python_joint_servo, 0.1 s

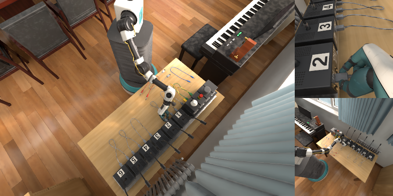R joints 34 31 50 -22 -75 145, 489 -671 54, 51 -45 -73, -75 -65 -12, 3, tips 8 35 123, 15 60 127, 6 45 62, -10 43 56, -22 42 51. Torso joints 325. Base. Camera 412 -939 1199, -10 33 -94, 96 28 0
arm.servo_j([0.587, 0.543, 0.872, -0.387, -1.301, 2.539])
arm.gripper.move(0.003)
arm.move_thumb(0.008, 0.035, 0.123)
arm.move_index(0.015, 0.060, 0.127)
arm.move_middle(0.006, 0.045, 0.062)
arm.move_ring(-0.010, 0.043, 0.056)
arm.move_little(-0.022, 0.042, 0.051)
torso.move(0.325)
base.move(0.000, 0.000, 0.000)

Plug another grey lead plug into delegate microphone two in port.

arm.servo_j([0.595, 0.543, 0.858, -0.392, -1.286, 2.542])
arm.gripper.move(0.000)
arm.move_thumb(0.014, 0.051, 0.118)
arm.move_index(0.018, 0.040, 0.120)
arm.move_middle(0.006, 0.045, 0.063)
arm.move_ring(-0.011, 0.043, 0.056)
arm.move_little(-0.022, 0.041, 0.051)
